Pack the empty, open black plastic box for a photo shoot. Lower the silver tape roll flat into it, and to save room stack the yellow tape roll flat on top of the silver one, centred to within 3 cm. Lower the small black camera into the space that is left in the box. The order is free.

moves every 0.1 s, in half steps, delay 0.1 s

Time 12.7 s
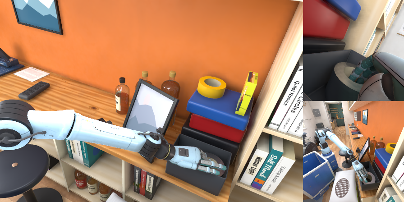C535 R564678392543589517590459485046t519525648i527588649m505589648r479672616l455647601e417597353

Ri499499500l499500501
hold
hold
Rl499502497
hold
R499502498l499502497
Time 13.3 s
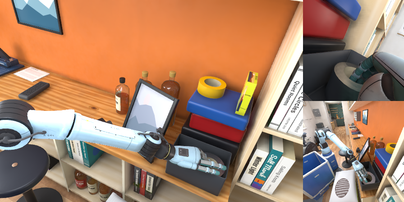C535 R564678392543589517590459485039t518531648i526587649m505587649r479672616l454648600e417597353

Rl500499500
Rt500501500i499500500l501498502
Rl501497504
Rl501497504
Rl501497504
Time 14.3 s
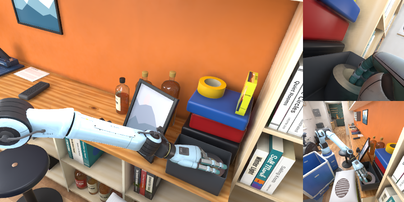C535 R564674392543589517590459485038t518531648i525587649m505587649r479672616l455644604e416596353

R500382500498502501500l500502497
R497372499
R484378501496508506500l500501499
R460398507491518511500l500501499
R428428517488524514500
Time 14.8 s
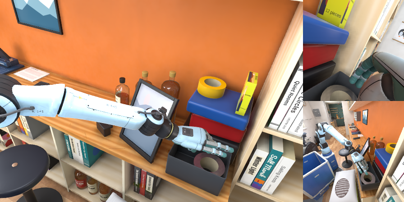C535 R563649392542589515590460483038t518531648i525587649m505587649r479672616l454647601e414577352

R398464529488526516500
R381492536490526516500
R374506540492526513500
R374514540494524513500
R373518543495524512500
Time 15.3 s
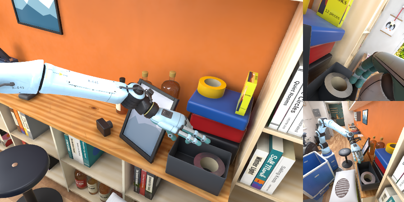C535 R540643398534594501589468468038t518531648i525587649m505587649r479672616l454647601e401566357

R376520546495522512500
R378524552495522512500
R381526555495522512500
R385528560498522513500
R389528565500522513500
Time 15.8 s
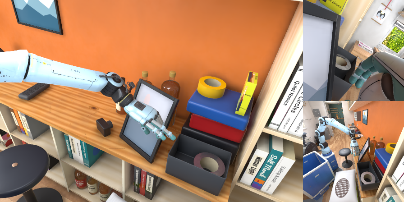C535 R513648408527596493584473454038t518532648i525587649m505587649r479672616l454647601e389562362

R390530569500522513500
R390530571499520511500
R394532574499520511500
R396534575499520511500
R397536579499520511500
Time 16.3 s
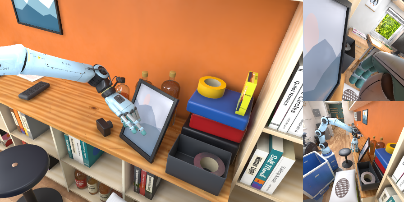C535 R489654424518598490578480441038t518532648i525587649m505587649r479672616l454647601e383563370

R400534581499520511500
R400534581501520510500
R402536582502520512500
R405534583503520510500
R413534576503518510500
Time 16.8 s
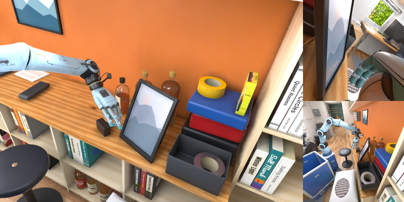C535 R466662441509599488569486429038t518532648i525587649m505587649r479672616l454647601e380567382

R423530569502514508500
R444522549502510506500
R469514529
hold
hold
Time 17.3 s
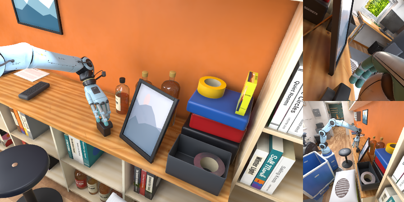C535 R453667453504599489563489423038t518532648i525587649m505587649r479672616l454647601e378572392

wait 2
Rt500496501i500506502m500502501r500498502
Rt500482502i501517503m501512501r501470521l502491509
Rt500467501i503529501m502525501r504417523l509451524
Rt501463498i503528498m502531500r508386482l518411502
Rt501473496i502518496m502525498r508413442l517416465
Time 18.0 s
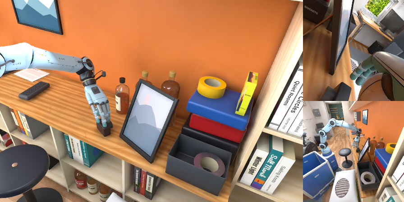C535 R453667453504599489563489423071t517514651i526605652m506600651r481635639l458631615e378572392

Ri501508498r505462443l510453452
hold
Rm500501500r500500494l501499488
Rr500500498
hold
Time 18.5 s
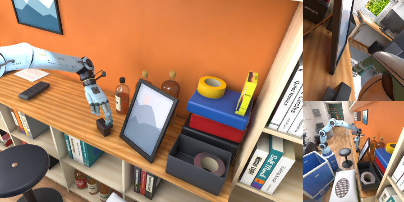C535 R453667453504599489563489423114t518487647i528624649m508625649r488547580l475546575e378572392

Rl500500498
hold
Rr500501499
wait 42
R500524500t500507501i500496501m500498500
R500550500t500509501i500493501m500495500
R500568500m500495500
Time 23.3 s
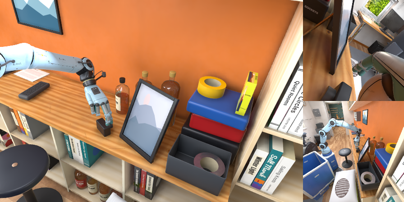C535 R453669453504599489563489423114t518491648i528621649m507624649r489548578l475547571e378572392

R500566500i500496500m500495500
R500554500t499502500i500501499m500499500
R500544500t500506501i500499500m500497500r500500499l500500499
R500526500t500499500m500497500r499500500l501500500
Rl501500500
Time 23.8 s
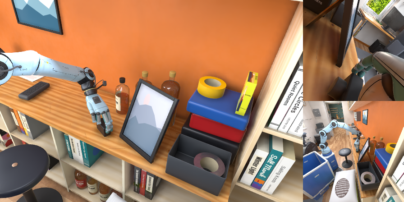C535 R453682453504599489563489423100t518499648i528616649m507618649r488548578l475547571e380577396

Rr500500501
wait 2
Rt500504500i500498500m500496500
Rt500506500i500497500m500495500
Ri500497500m500495500
Rt500505500i500497500m500495500
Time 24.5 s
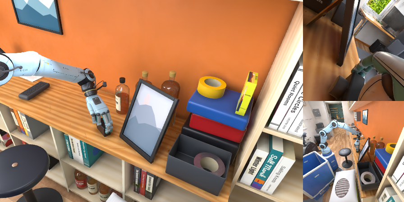C535 R453682453504599489563489423094t518500648i528613650m507612649r488548579l475547571e380577396

Rt500505500i500497500m500495500
R500500500t500505500i500497500m500501500
Rt499500500i500497500m500501500
Ri500501500
Rt500511500i500497500m500494500r500500498l500500499
Rt501522500i499492501m500489500r500500496l500500497
Rt502530499i499487501m500485499
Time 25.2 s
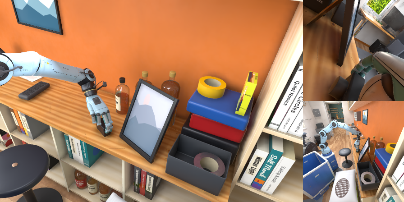C535 R453682453504599489563489423088t517504648i528610650m507610649r488548578l475547571e380577396

Rt501528498r500500496l501500497
R500486500t501528498i499486500m500484498r500500497l501501497
R500460500r500500497l501501497
R503428491500494500500r500500497l500501497
R507402477501484502500m500485499r500501497l500500497
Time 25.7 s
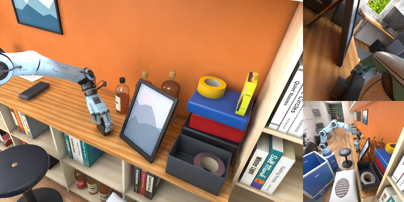C535 R453680453504599489563489423085t518506648i528609649m507609649r489548573l475548566e380577396

R514392458501472502500r500501497l500500497
R522392445501462502500
R536404434500458500500r499501498l500501498
R552420427500456500500
R569434419500458500500
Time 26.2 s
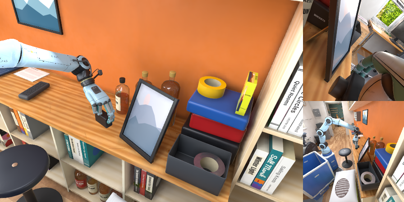C535 R457659444504599491578491438085t518506648i528608649m507609649r489549569l475548562e374564380

R581446417500458500500i500487501r500502499l500501499
R588456415500460500500
R593464416502460499500
R597468416501462497500
R598472418501462497500
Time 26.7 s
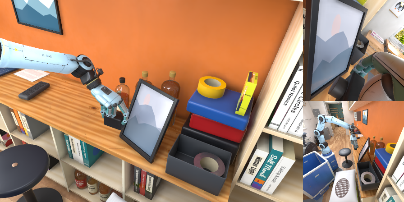C535 R474648426506600493594492466085t518506648i529609650m508609649r488551567l474550560e371556361

R600476418499464498500
R600478418499464498500
R603480421501466497500
R605482422501464497500
R609486427501464497500
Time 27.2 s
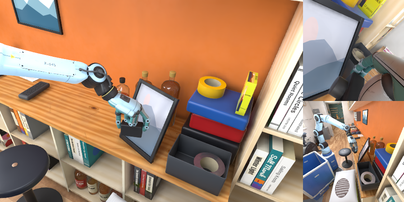C535 R496642408508600495600492494085t518506648i529609650m508609649r488551567l474550560e375554351

R613488432501462497500
R618492443501460497500
R623496452501458497500
R626504468501458497500
R627510484501456497500
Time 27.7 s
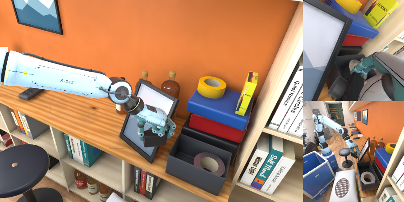C535 R520640395509600498597492524085t518506648i529609650m508609649r488551567l474550560e389556347

R622518507501456497500
R617526530503458497500
R603530545503464497500
R582530551503470497500
R556524543503480497500
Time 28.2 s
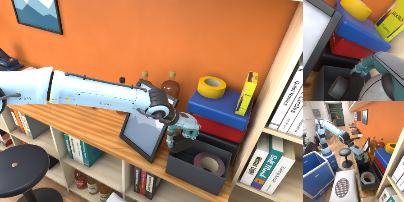C535 R546644396510599501585491553085t518506648i529609650m508609649r488551567l474550560e414569349

R528514529
R511504513502496499500
hold
hold
hold
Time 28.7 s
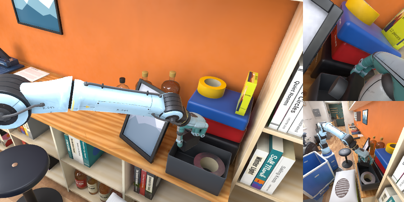C535 R554648402511599503579490560085t518506648i529609650m508609649r488551567l474550560e422576351

hold
R498518501
R499538498
R499562498
R499570498
R500576500
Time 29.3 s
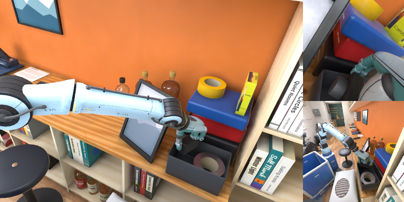C535 R554653402511599503579490560085t518506648i529609650m508609649r488551567l474550560e423577351

R500578500
R500576500
R498576501
R500568500
R498560501
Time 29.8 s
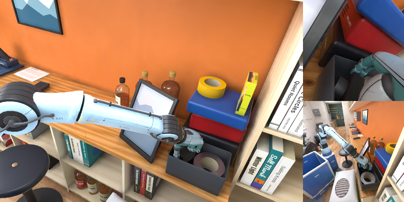C535 R554671402511599503579490560085t518506648i529609650m508609649r488551567l474550560e426582352

R500546500
R499534498
R500520500
hold
hold
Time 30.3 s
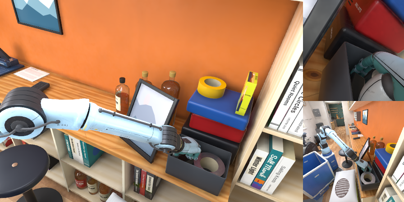C535 R554681402511599503579490560085t518506648i529609650m508609649r488551567l474550560e429586353

hold
Rt501521499i499490500m500489499r500500499
Rt500507500i500497500m500496500r500500499
Rt500499500i500501500m500501500r500500501
R499500498r500500501
Ri500501500m500501500
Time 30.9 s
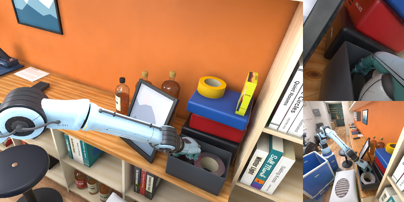C535 R554681402511599503579490560087t517505648i529609649m508610649r488551567l474550560e429586353

Rt500500501i500501500m500501500
Rt500498500i500503500m500503500
Rt500496500i500504500m500504500
R500496500m500503500r500500501l500499501
R501480502t500496500i500501500m500501500r500498505l500498504
R501458502m500499500r500499504l501497505
R501432502i500499500r500496505l501499506
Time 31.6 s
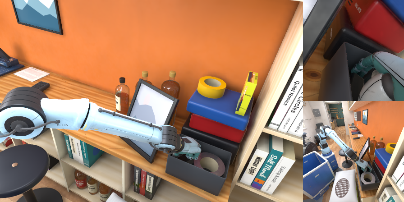C535 R554680402511599503579490560098t517499648i529615649m508615649r489549570l474548563e428586353

R500414500r500497504
R500404500r500498504l500500502
R500400500l500500502
R500400500r500501502l500500502
R500408500
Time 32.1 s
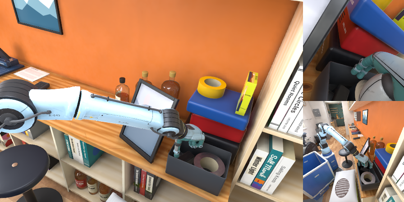C535 R554660402511599503579489560098t517498648i529614649m508614649r489546576l474547568e425580352

R499438498r500501502l501500502
R500468500
hold
hold
hold
R504470505506506500500i500499500m500498500
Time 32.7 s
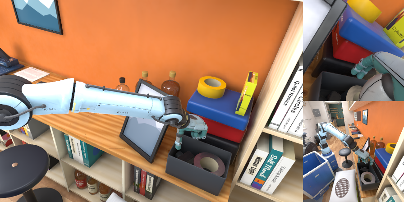C535 R554650402511599503579490560098t517498648i529614649m508614649r489548578l475547571e423577351

R506440511514512498500t501503500i500496500m500495500
R511404520522520495500t501507500i500493500m500492500
R510390526526524496500t500510500i500490500m500490500
R514382536528526495500t500510500i500490500m500489500
R514384544529526493500t500509500i500489500m500489500
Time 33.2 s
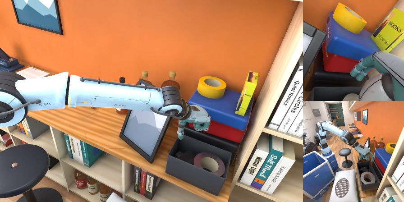C535 R556637405513598512585482550083t518505648i529606649m508605649r489548578l475547571e420574351

R515394560529526491500t500509500i500489500m500494500
R519408574526526490500t500509500i500496500m500495500
R525424591522524491500t500502500i500496500m500496500
R527440603520522489500t500502500
R530454612517522488500m500499500
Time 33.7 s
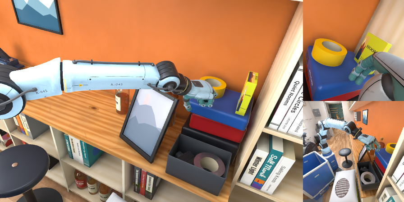C535 R560614420523593528591469528059t518517649i529594650m508594649r489548578l475547571e418572356

R531462616517520486500t500510499i499495499m500495499r500501498l500500498
R534468617515520487500t500502500i500500499m500499500r499500500l500499500
R532474614513518487500i500501500
R529478602511516490500t500497500m500502500
R523484585508514491500r500500501
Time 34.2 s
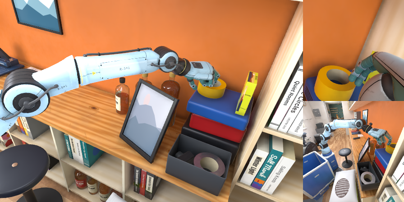C535 R568605445535587534591459510052t518521648i528591649m508590649r488548578l475546570e424583370

R515490552
R506496525
hold
R501498502502500499500
hold
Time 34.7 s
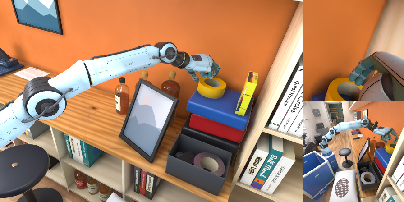C535 R571603456541585535590456503054t518520648i528592649m508591649r488547579l475546571e429592379

R500504500t500502500i500498500m500499500
R498522501500500506500t500505500i500495500m500495500
R499542503500500513500t500505500i500495500
R499552503500500519500t500501500i500499500m500499500
R501548502500500519500t500507499i500497500m500498500r500501499l500501499
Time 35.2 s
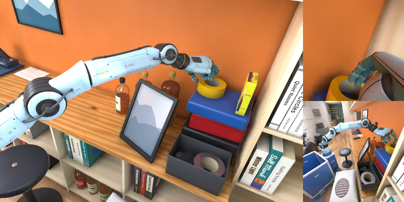C535 R571606457538586535591459503046t518524648i528587649m508588649r488547579l475546571e429593379

R501538502499500517500t500501500i500498500m500499500r500501500l500501500
R503530501498500513500t500504500i500497500m500498500
R502516499499500509500t500499500i499500500
R499508498t500499500i500501500
Ri500501500
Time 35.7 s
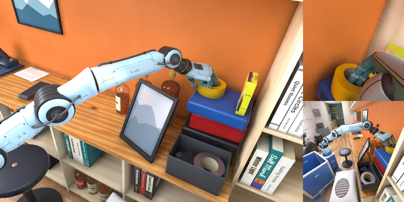C535 R571615457528590534595469503040t518527648i528585649m508586649r488548579l474547571e434600381

hold
hold
Rt500501500i500498500m500499500
Rt500505500i500495500m500496500
Ri500495500m500496500
Rt500504500i500495500m500496500
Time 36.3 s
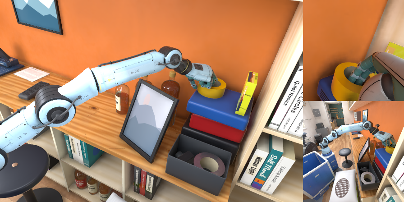C535 R571615457527590534595470503037t518529648i528582649m508583649r488548579l474547571e434600381

Rt500504500i500495500m500496500
Rt500504500i500495500m500496500
Rt500504500i500495500m500496500
Rt500504500i500500499m500496500
R500500500t500499500m500496500
